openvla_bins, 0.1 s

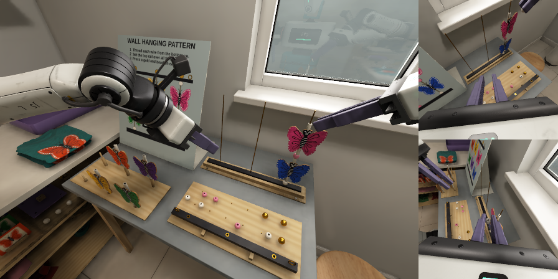R 265 -38 400, -47 25 85, 75 -40 53, 16. L -1 14 433, 52 37 77, 59 49 -64, 23. Base. Camera 1247, 0 -80 -60

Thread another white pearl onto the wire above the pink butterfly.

129 116 130 128 132 131 0 112 134 131 128 133 131 46 128 128 128
